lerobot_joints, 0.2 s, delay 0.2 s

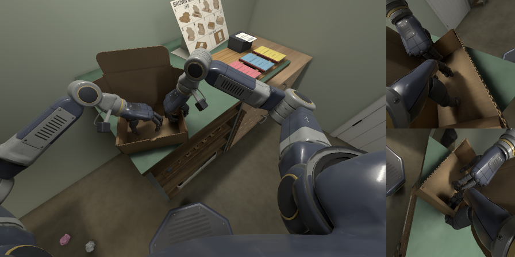R joints 31 75 -72 93 80 -84 -36, 478 -63 855, 18 -24 -95, 2 97 -24, 19, tips 15 33 123, 23 67 124, 6 66 123, -10 41 61, -22 40 55. L joints 42 73 -79 94 96 -71 -38, 458 71 836, 1 -1 -100, -10 100 -1, 62, tips 14 -2 124, 23 -76 125, 6 -83 125, -10 -41 65, -21 -39 59. Torso joints 447. Base. Head -14 54. Camera 100 -18 1298, 56 -14 -81, -25 -97 0
{"right_j1.pos": 30.7, "right_j2.pos": 75.0, "right_j3.pos": -71.9, "right_j4.pos": 93.0, "right_j5.pos": 79.9, "right_j6.pos": -83.5, "right_j7.pos": -35.7, "right_grip.pos": 20, "right_thumb_x.pos": 14.6, "right_thumb_y.pos": 32.7, "right_thumb_z.pos": 122.6, "right_index_x.pos": 23.1, "right_index_y.pos": 67.3, "right_index_z.pos": 124.3, "right_middle_x.pos": 6.4, "right_middle_y.pos": 66.2, "right_middle_z.pos": 123.2, "right_ring_x.pos": -9.6, "right_ring_y.pos": 41.2, "right_ring_z.pos": 60.9, "right_little_x.pos": -21.8, "right_little_y.pos": 40.4, "right_little_z.pos": 55.1, "left_j1.pos": 42.2, "left_j2.pos": 73.2, "left_j3.pos": -79.0, "left_j4.pos": 93.6, "left_j5.pos": 95.8, "left_j6.pos": -71.1, "left_j7.pos": -37.9, "left_grip.pos": 65, "left_thumb_x.pos": 13.6, "left_thumb_y.pos": -2.4, "left_thumb_z.pos": 123.8, "left_index_x.pos": 22.7, "left_index_y.pos": -75.9, "left_index_z.pos": 124.6, "left_middle_x.pos": 6.3, "left_middle_y.pos": -83.4, "left_middle_z.pos": 124.6, "left_ring_x.pos": -10.1, "left_ring_y.pos": -40.6, "left_ring_z.pos": 65.2, "left_little_x.pos": -21.1, "left_little_y.pos": -39.1, "left_little_z.pos": 58.9, "t1.pos": 446.5, "forward.pos": 0.0, "left.pos": 0.0, "turn_left.pos": 0.0, "pan.pos": -14.4, "tilt.pos": 54.4}

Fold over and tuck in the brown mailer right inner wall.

{"right_j1.pos": 30.5, "right_j2.pos": 74.9, "right_j3.pos": -72.2, "right_j4.pos": 93.0, "right_j5.pos": 79.4, "right_j6.pos": -83.2, "right_j7.pos": -35.7, "right_grip.pos": 0, "right_thumb_x.pos": 16.2, "right_thumb_y.pos": 49.1, "right_thumb_z.pos": 117.9, "right_index_x.pos": 22.8, "right_index_y.pos": 60.2, "right_index_z.pos": 123.2, "right_middle_x.pos": 5.5, "right_middle_y.pos": 59.7, "right_middle_z.pos": 122.0, "right_ring_x.pos": -10.2, "right_ring_y.pos": 41.7, "right_ring_z.pos": 59.4, "right_little_x.pos": -21.1, "right_little_y.pos": 40.3, "right_little_z.pos": 53.9, "left_j1.pos": 42.2, "left_j2.pos": 72.0, "left_j3.pos": -80.3, "left_j4.pos": 93.2, "left_j5.pos": 94.8, "left_j6.pos": -70.5, "left_j7.pos": -38.5, "left_grip.pos": 63, "left_thumb_x.pos": 14.7, "left_thumb_y.pos": -9.3, "left_thumb_z.pos": 124.3, "left_index_x.pos": 23.6, "left_index_y.pos": -84.6, "left_index_z.pos": 125.7, "left_middle_x.pos": 6.3, "left_middle_y.pos": -84.3, "left_middle_z.pos": 125.4, "left_ring_x.pos": -10.4, "left_ring_y.pos": -40.7, "left_ring_z.pos": 64.5, "left_little_x.pos": -21.5, "left_little_y.pos": -39.1, "left_little_z.pos": 59.0, "t1.pos": 445.4, "forward.pos": 0.0, "left.pos": 0.2, "turn_left.pos": 0.0, "pan.pos": -14.2, "tilt.pos": 54.4}
